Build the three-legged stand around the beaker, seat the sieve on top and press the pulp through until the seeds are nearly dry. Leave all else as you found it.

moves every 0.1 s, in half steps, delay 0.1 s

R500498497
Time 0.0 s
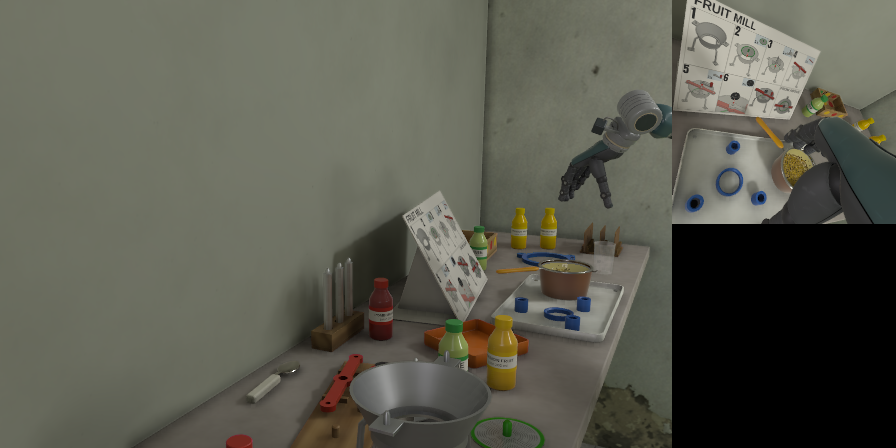C512 R637564613499600500446500584096t515488623i521606624m504606625r487607622l472604602e727544611

hold
Ri501500500r500489501l500498501
R498500496i502500500m501500500r500458494l502476507
Ri502500500m502500500r502437467l506446496
Rm502500500r503450448l507439468
Rl505462455
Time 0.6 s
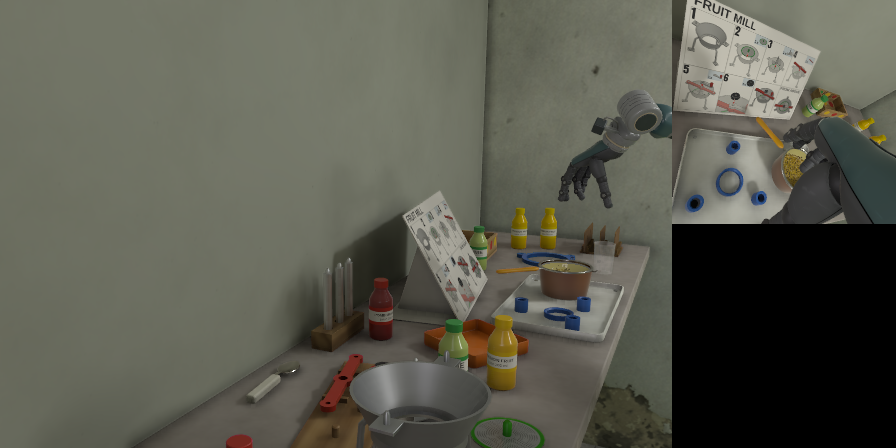C512 R637564613499600500446500584096t515488623i523605624m505606625r488550602l476562605e727544611

Rl501489465
Rl500500486
Rr500500495l501500495
R500494497l501501496
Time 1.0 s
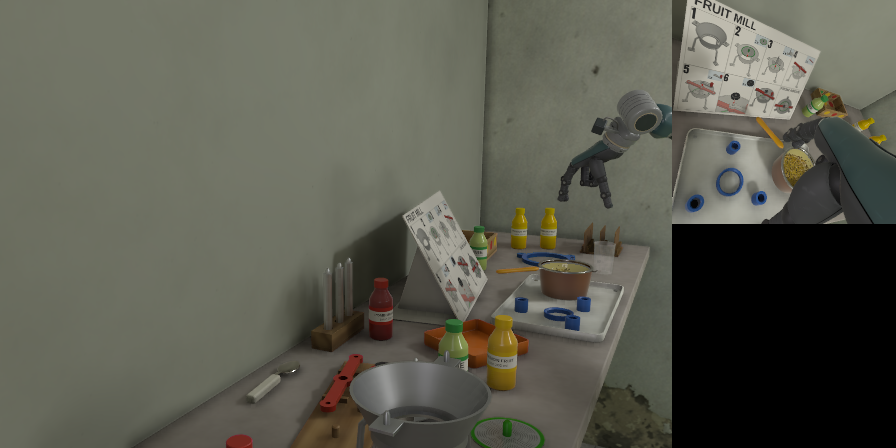C512 R637564613499600500446500584096t515488623i523606624m506606625r490540571l478538563e727544611

R500482497r500501497l500501497e503486500
R500468497e503470500
R498454496e500460500
R498450496e500458500
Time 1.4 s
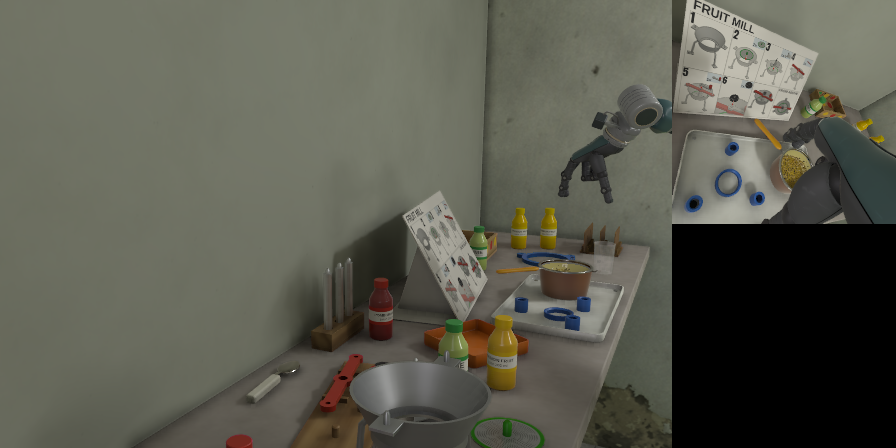C512 R637559613499600500446500584096t515488623i523606624m506606625r490540566l479539560e727538611

R500454497e501458498
R500462497e503466500
R500464497e502468501
R500462497e503464500
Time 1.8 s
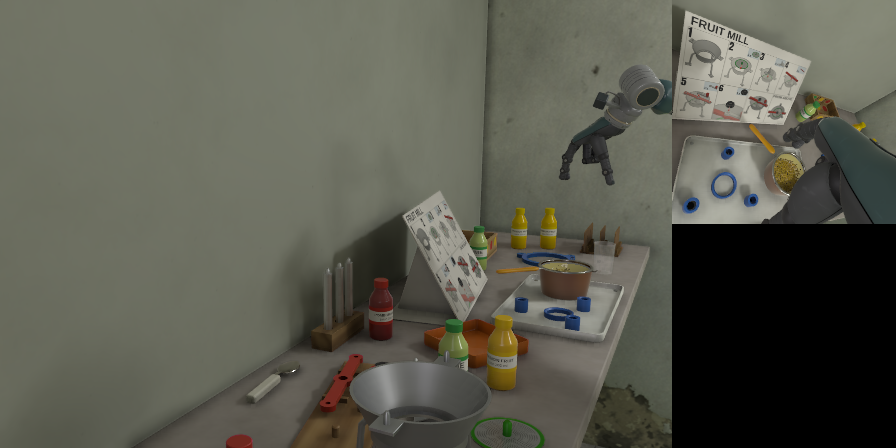C512 R637550613499600500446500584096t515488623i523606624m506606625r490540566l479539560e726531611

R500466497e503466500
R500464497e503466500
R498462496e502464501
R498466496e504466501
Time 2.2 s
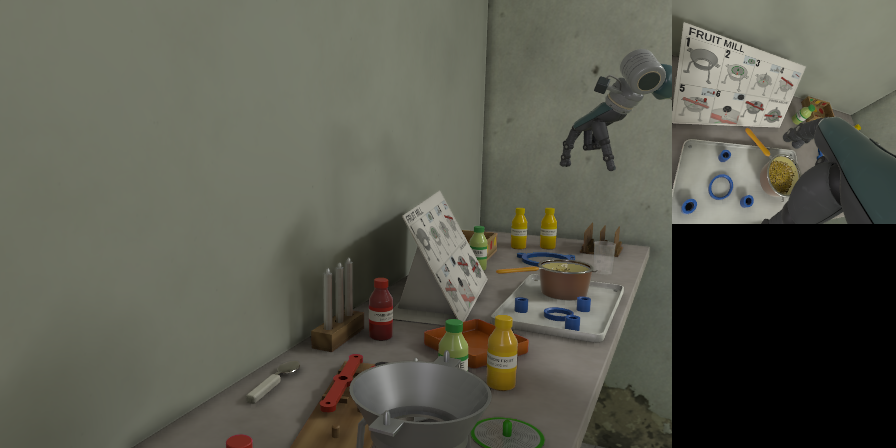C512 R637542613499600500446500584096t515488623i523606624m506606625r490540566l479539560e727523611

R498480496e504476501
R500494497
hold
R500498497
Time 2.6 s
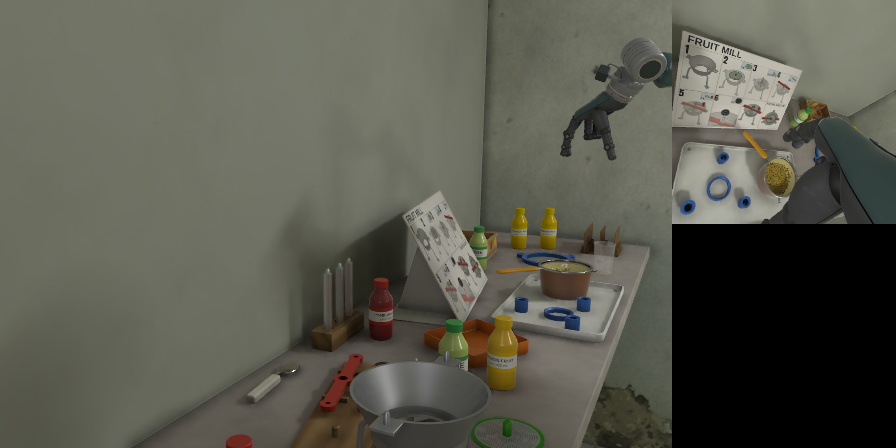C512 R637538613499600500446499584096t515488623i523606624m506606625r490540566l479539560e727518611

hold
hold
B502499501
B508494503
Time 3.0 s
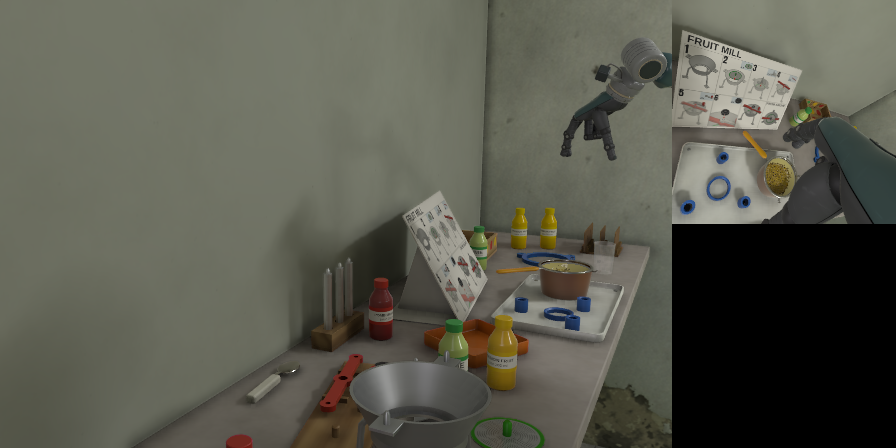C512 R637538613499600500446500584096t515488623i523606624m506606625r490540566l479539560e727518611

B517486506
B527478509
B536472512
B542467515
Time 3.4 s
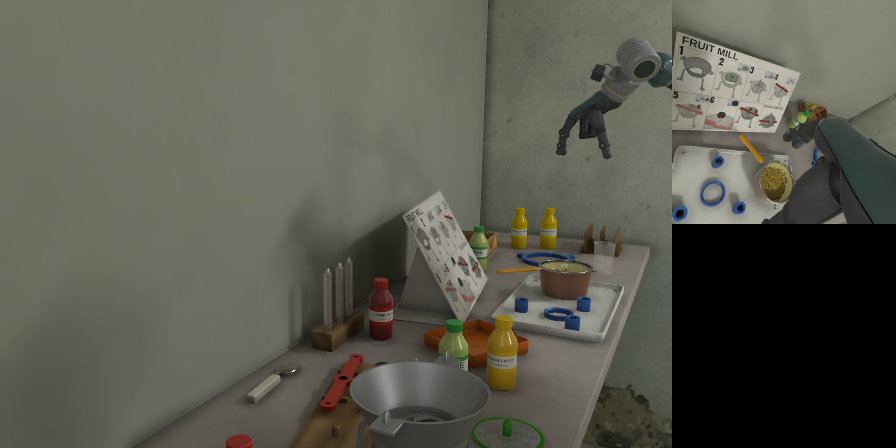C512 R636537620499600501445499584096t515488623i523606624m506606625r490540566l479539560e726518620

B546464516
B548462517
B549463517
B547464516
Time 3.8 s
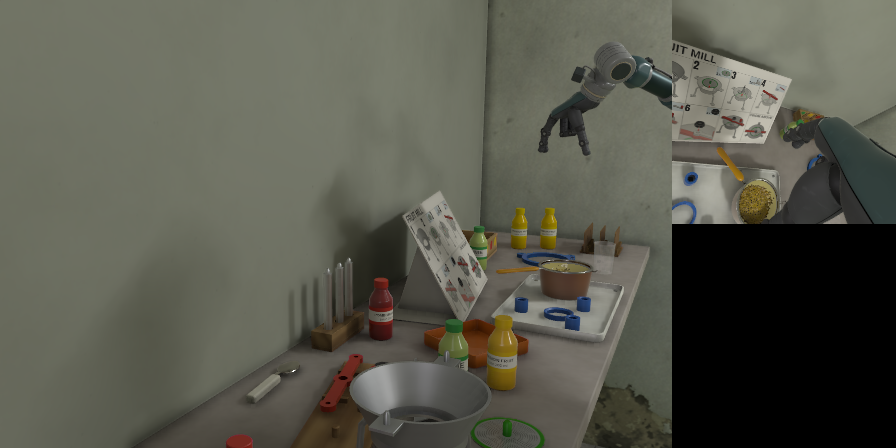C512 R632538646499600500441500580096t515488623i523606624m506606625r490540566l479539560e721518653

B543467515
B537471513
B530476511
B521483508
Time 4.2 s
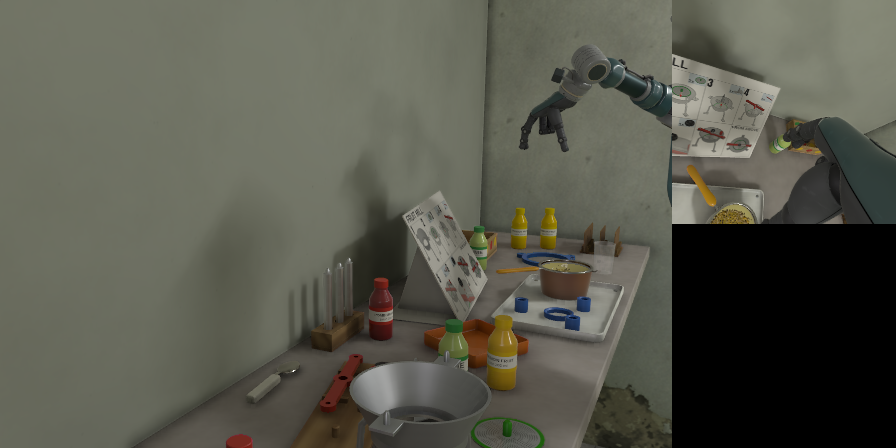C512 R627538665499600500437500578096t515488623i523606624m506606625r490540566l479539560e717518672

B512490504
hold
hold
hold
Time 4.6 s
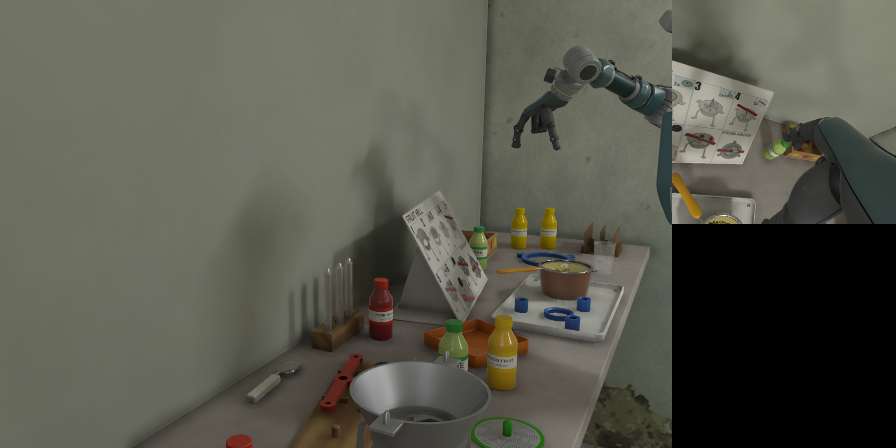C512 R626538671499600500436500577096t515488623i523606624m506606625r490540566l479539560e715518680

hold
hold
hold
hold
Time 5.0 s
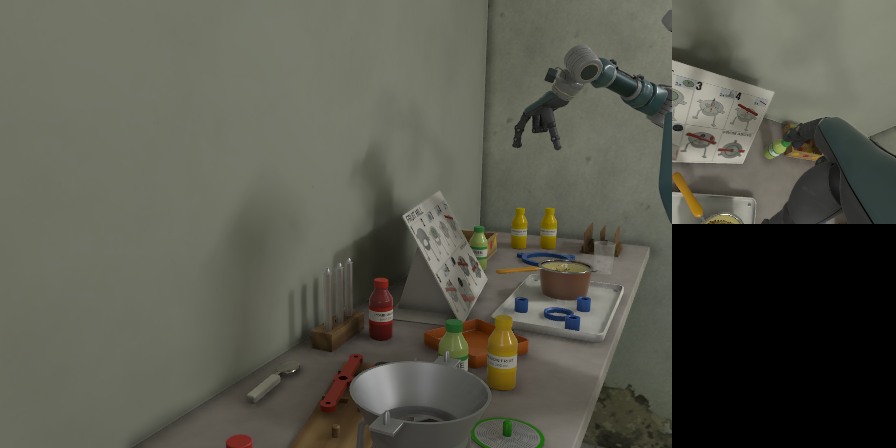C512 R626538671499600500436500577096t515488623i523606624m506606625r490540566l479539560e715518680

hold
R498510493500488500500t500502500i500495501m500498500
R495524493500472500500t500507501i500490501m500493500
R492538493500456500500t500512501i501486501m500488500
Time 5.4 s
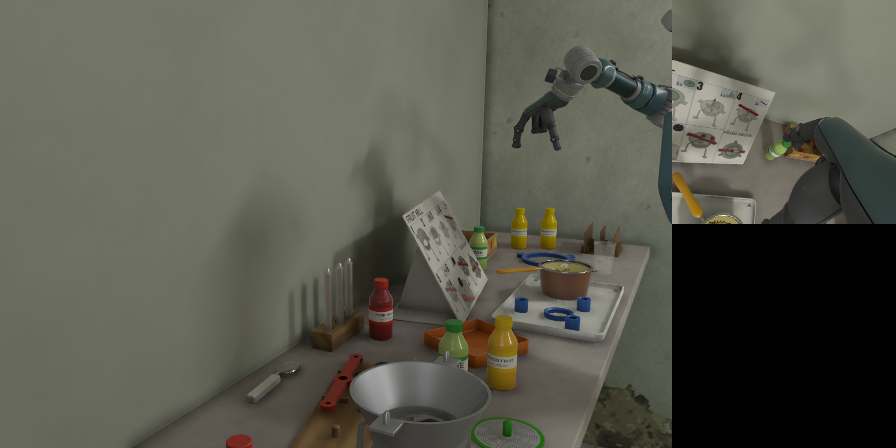C512 R625539671499600500434500575096t515488623i523604625m506606625r490540566l479539560e716519680

R491546489500444500500t500514501i501488500m500488500
R489552488500438500500t500511500i500489500m500488500
R488554487499434502500t500510500i500489500m500488500
R488554487499434502500t500511500i500488500m500488500
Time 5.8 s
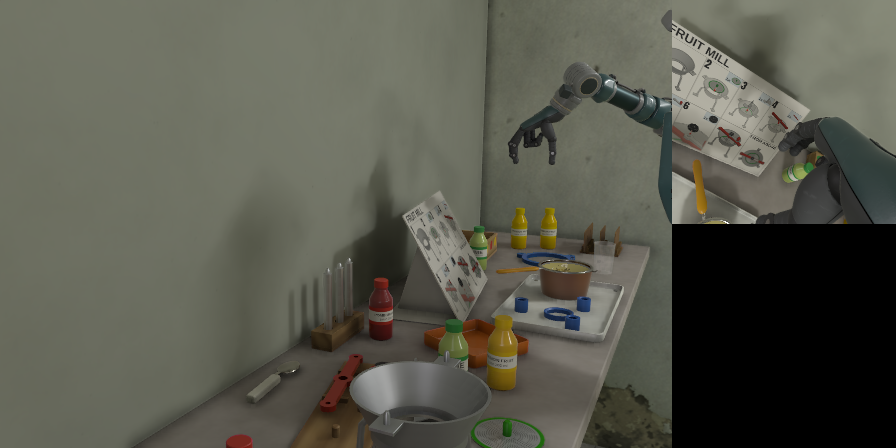C512 R624548670500600500410500544071t515503624i524588626m506592625r490540566l479539560e721527681

R489554488500434500500t500513500i500489500m500488500e511538499
R489556488500434500500t500511500i500495500m500488500e498534499
R486556488500434500500t500509500i500495500m500495500e490536499
R486556488500432500500t500502500m500495500e482534500
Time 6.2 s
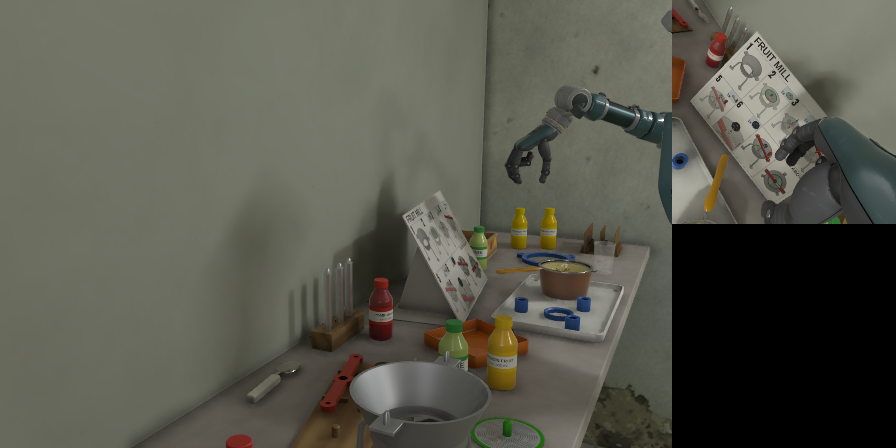C512 R621562667500600500401500489041t515518624i524575626m506574625r490540566l479539560e722537680

R489556488500432500500t500503500
R489554488500432503500t500504499i500497499m500496499r500500499
R489554488500434503500t500501500i500499500m500499500
R488554490500434500500t500501500
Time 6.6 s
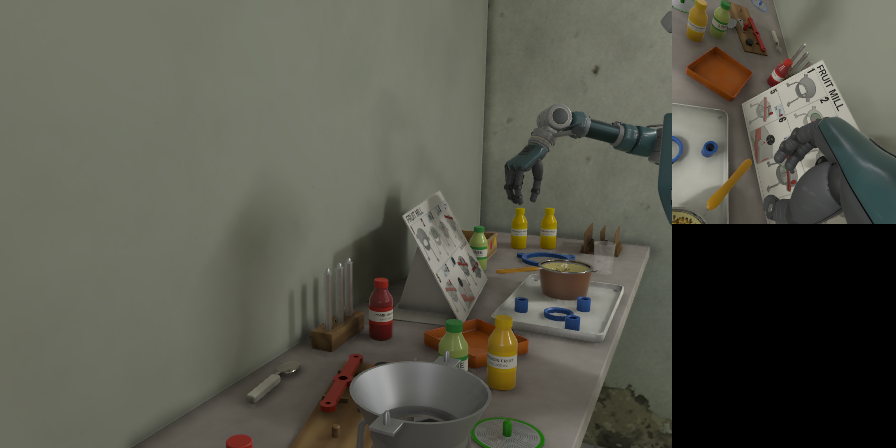C512 R618573666500600499415500447034t515522624i524571625m506571625r490541566l479539560e717543680

R488554490501432498500t500499500i500501500
R488554487502432501500
R488556487502434501500e435520486
R488554490500434500500e432512484
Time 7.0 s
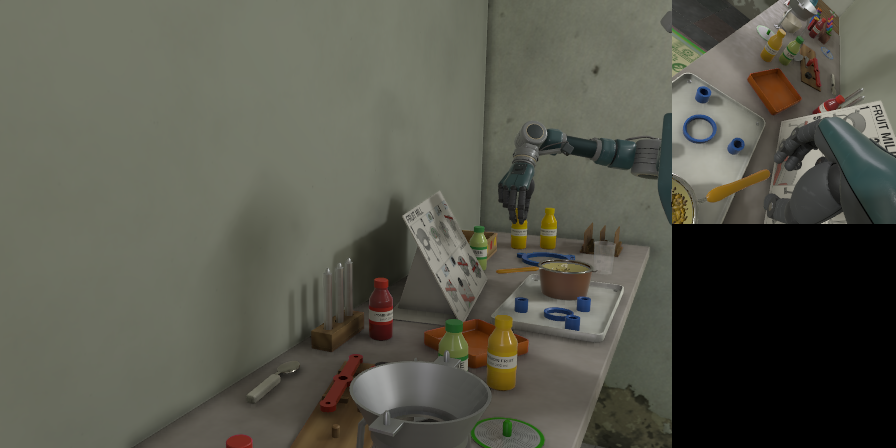C512 R616585664500600500451500413034t515522624i524571625m506571625r490540566l479539559e704550679

R488554490500434500500
R489554491502434501500
R491550489502438501500
R492538491500452500500
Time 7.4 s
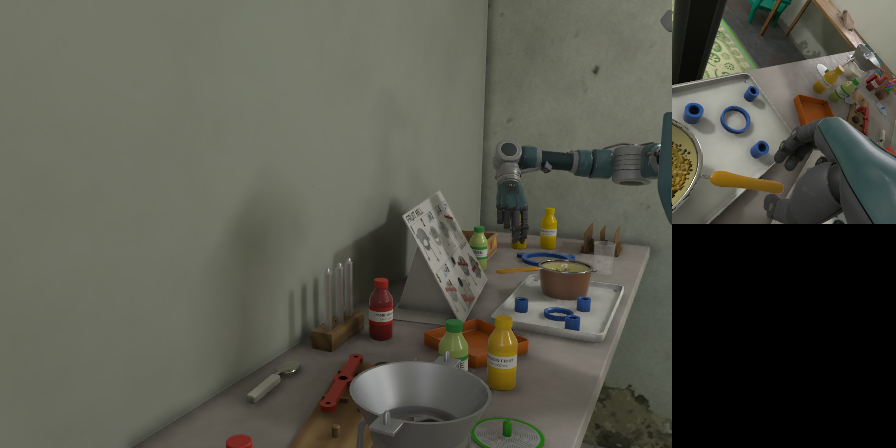C512 R613598662500600500498500400034t515522624i524571625m506571625r490540566l479539559e689553675

R494526492501466498500
R497514495503482500500
R500504497502494501500
hold
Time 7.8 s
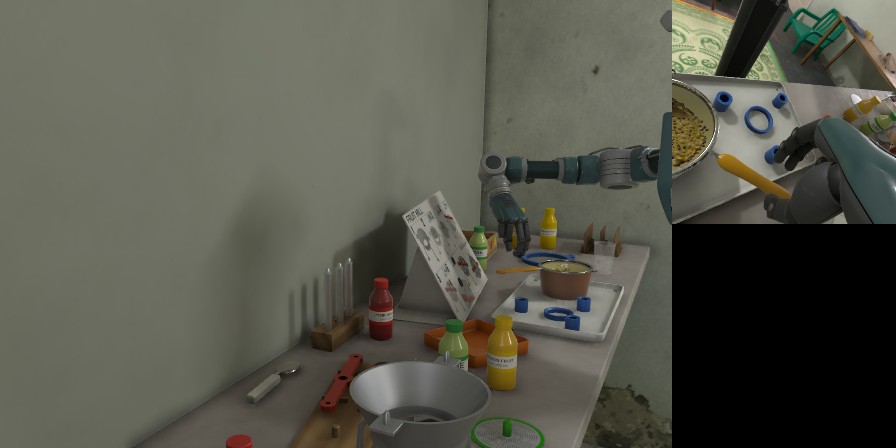C512 R612604661500600500525500403034t515522624i524571625m506571625r490540566l479539559e681555671

hold
hold
hold
R498498496
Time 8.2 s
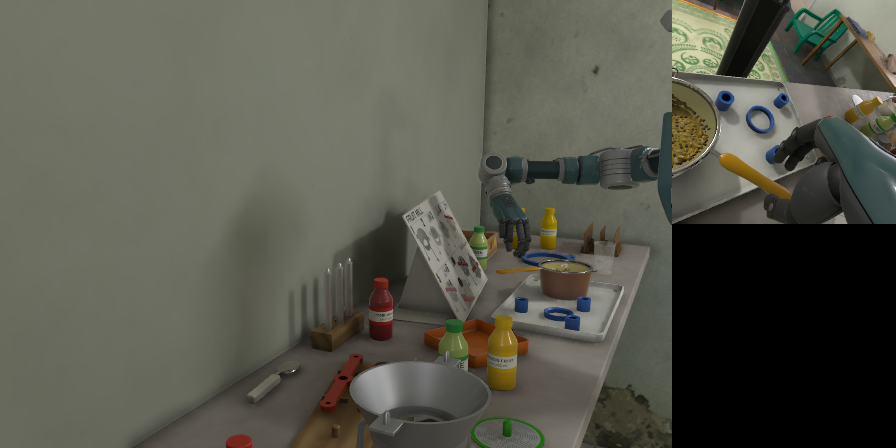C512 R612604661500600500526500403034t515522624i524571625m506571625r490540566l479539559e681555671

R498498493
hold
hold
hold
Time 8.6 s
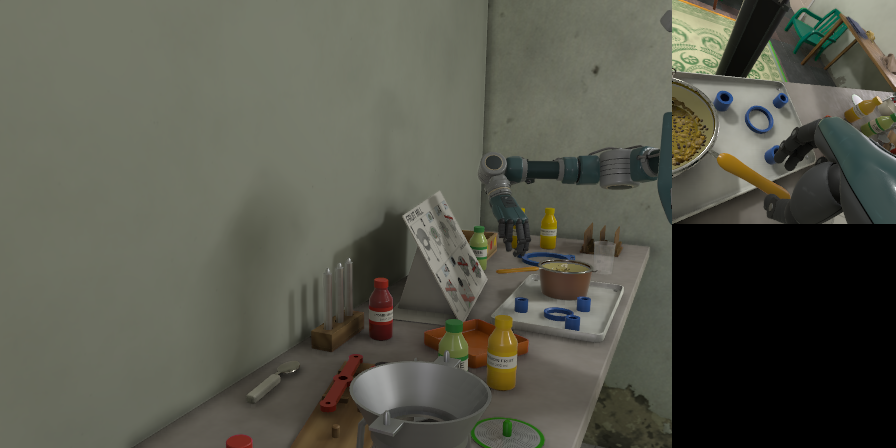C512 R612604660500600500526500403034t515522624i524571625m506571625r490540566l479539559e681555671

R501514490t500504500i500496500m500496500
R500532482t500507499i499497500m500496499
R500552482t500501500i500499500m500498500e494520492
R499560486500498500500t500502500i500499500m500498500e494520489
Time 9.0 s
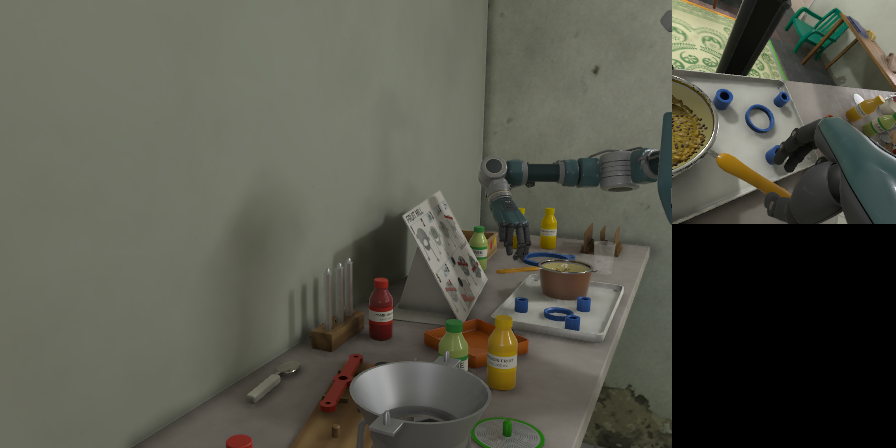C512 R612607659500600500526500403028t515525624i524569625m506568625r490540566l479539559e681557670

R499554492t501511498i500494499m500494498r500500498l500501498
R500542494t500501500i500499500m500499500r500500501l501500500
R501520498t501508498i499496499m500496499r500500499l501500499
Rt499494501i500502500m500503501r500500501l500500501
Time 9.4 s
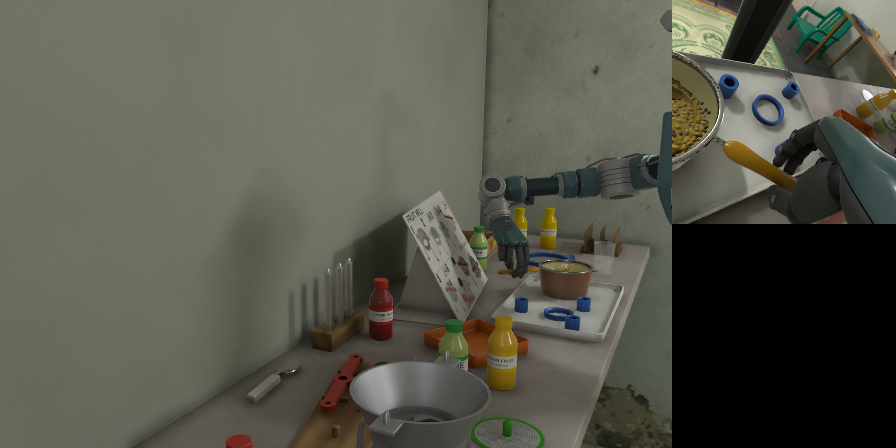C512 R611620657500600500526500404019t516531623i523566625m506565624r490540565l479539559e680561668

R500500497i500502501l500500501
R500500497
R500498500500502500500
R497498513500512500500
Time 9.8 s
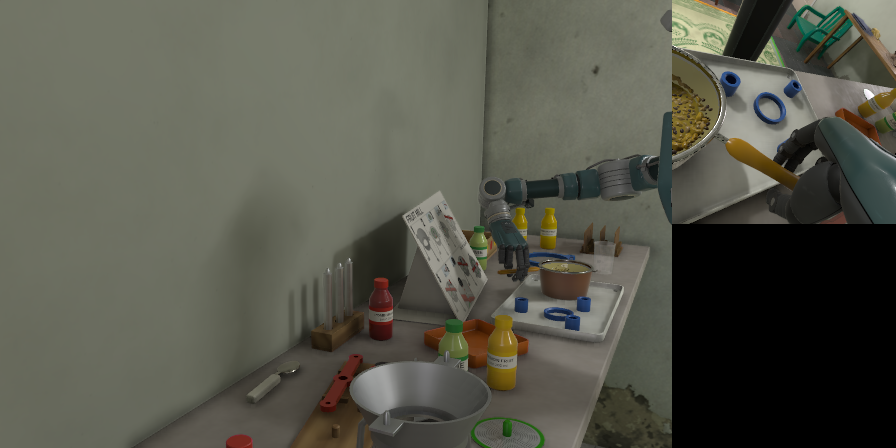C512 R611620657500600500526500404025t515527624i523568626m506567625r490540566l479539560e680561668

R495498527501524498500
R496500539500532500500
R497498543502536501500
R499498544502536501500
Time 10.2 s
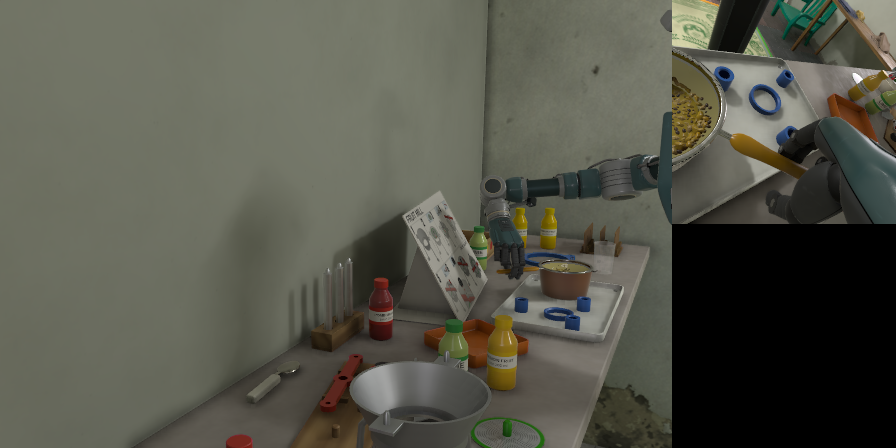C512 R611620664500600500508500400026t515526624i523568626m506567625r490540566l479539560e683561669

R501498545500536500500
R505500544500536500500
R507498543502536501500
R512498542503538500500e531494513
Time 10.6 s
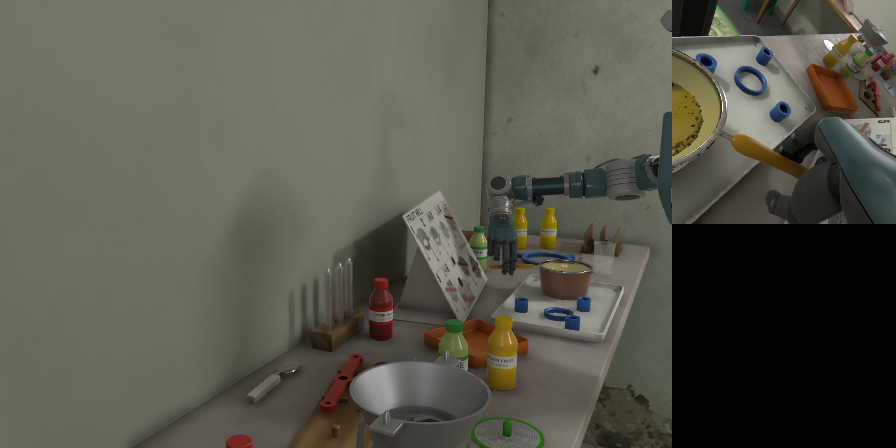C512 R611620673500600500484500401026t515526624i523568626m506567625r490540566l479539560e686562671

R514498541500538500500
R519498540500536500500
R521500540500536500500
R524500537502536501500
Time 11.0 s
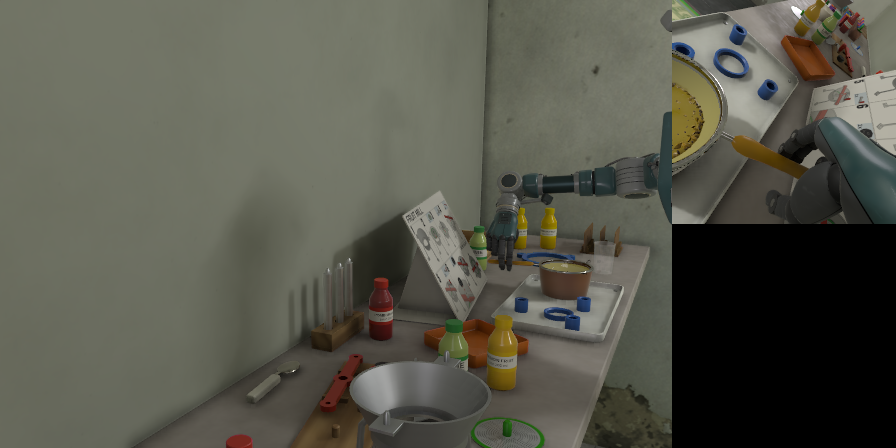C512 R614620683500600500457500410026t515526624i523568626m506567625r490540566l479539560e694561673

R527498536502536501500
R531498535500536500500
R534500532500536500500
R533500529500536500500e553494506
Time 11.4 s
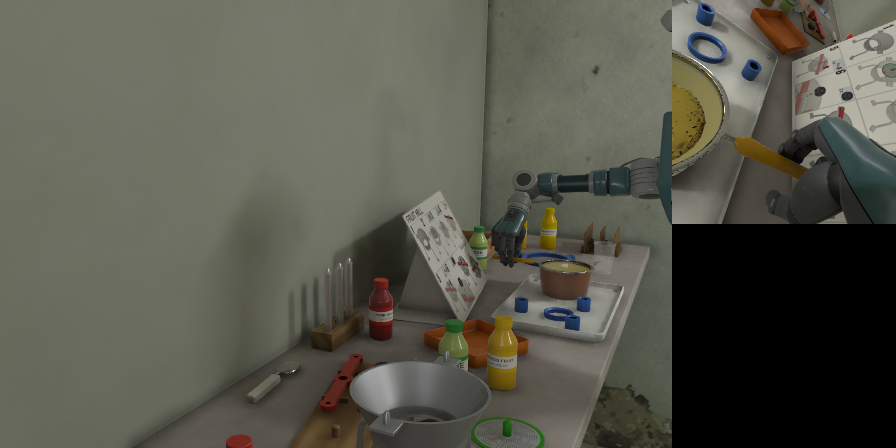C512 R620620692500600500434500425026t515526624i523568626m506567625r490540566l479539560e705562675

R535498527501538498500
R537498524501538498500
R540498521500536500500
R542498518502536501500
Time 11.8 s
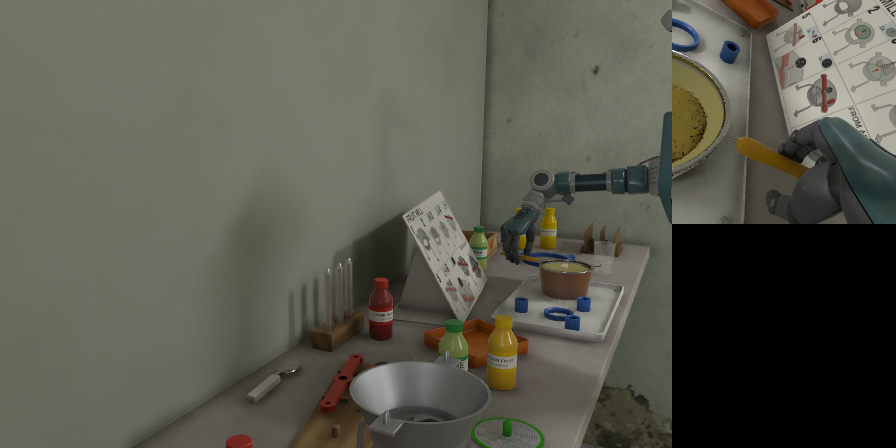C512 R628620699500600500415500447026t515526624i523568626m506567625r490540566l479539560e717560676

R544498517502536501500
R545500512500536500500
R543500511500536500500
R542500507500534500500
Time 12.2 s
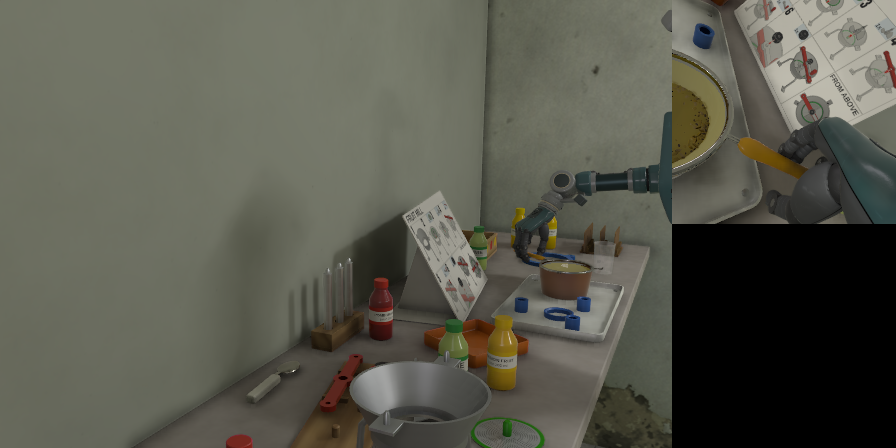C512 R638620703500600500403500475026t515526624i523568626m506567625r490540566l479539560e734559674

R536498504500528500500
R521498500500516500500
hold
hold
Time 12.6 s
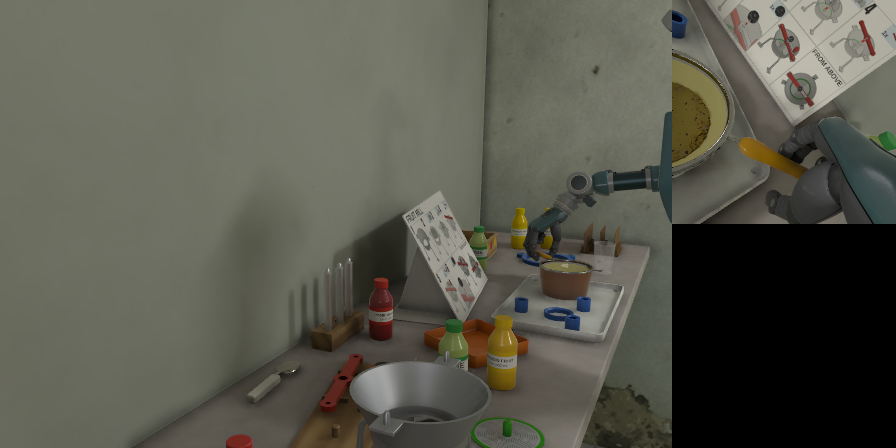C512 R645620705500600500400500491026t515526624i523568626m506567625r490540566l479539560e741557673

hold
R500496497t500497500i500503499m500504500
R500492497t500491500i500508499m500509500
R500480497t500486500i500513500m500514500
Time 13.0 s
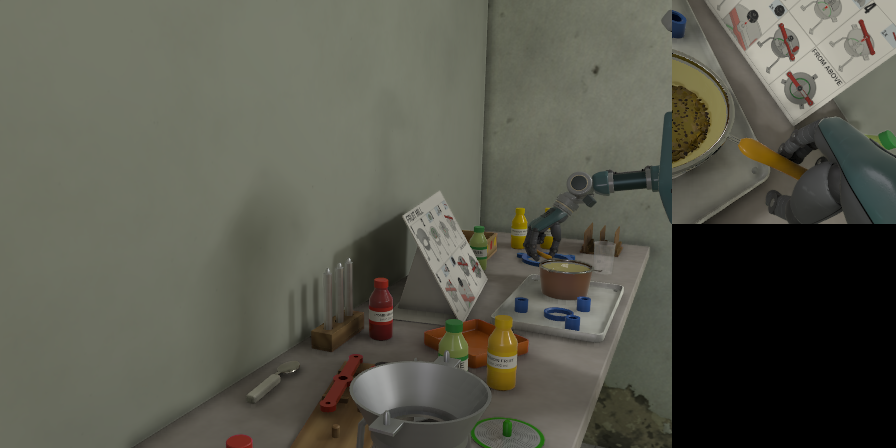C512 R645619705500600500400500491027t515526624i523568625m506568625r490540566l479539560e741557673

R500466497t500486500i500513500m500514500
R500448497m500509500
R500438497e506474505
R500442497
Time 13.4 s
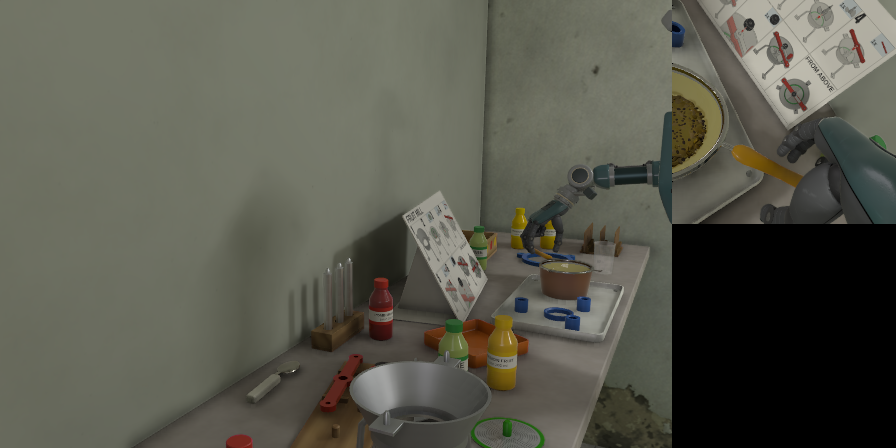C512 R644611705500600500400500492058t515510624i523583625m506584625r490540566l479539560e742553673

R498458496
R500478497
R500492497
hold
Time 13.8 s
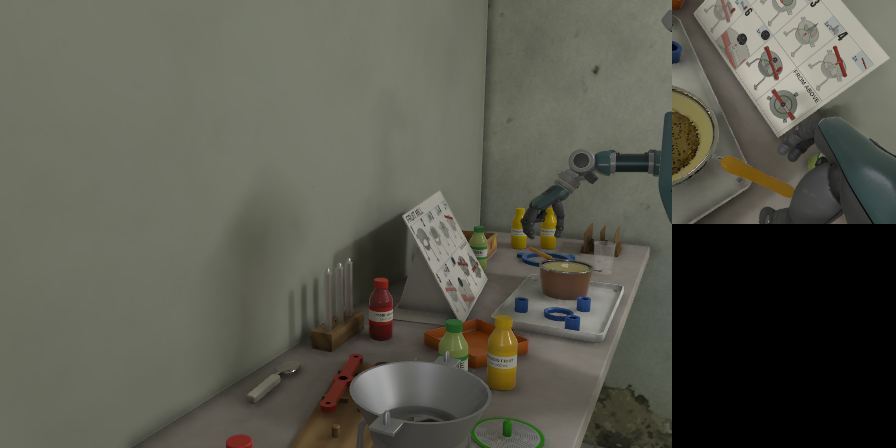C512 R645603705500600500400500491060t515509624i523584625m506584625r490540566l479539560e742551674

hold
R517498504500498500500t500498500i500502500m500502500
R539498516500494500500t500493500i500508500m500507500
R567498526500490500500t500488500i500512500m500512500
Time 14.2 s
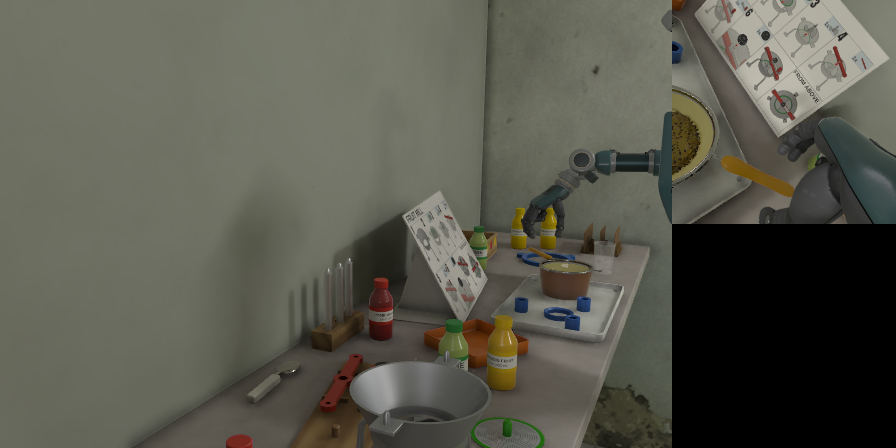C512 R647603706500600500400500490062t515508624i523585625m506586625r490540566l479539560e745550673

R586496535500486500500
R598496542500486500500i500505500m500505500
R604496545500484500500
R606496546500484500500e528484489
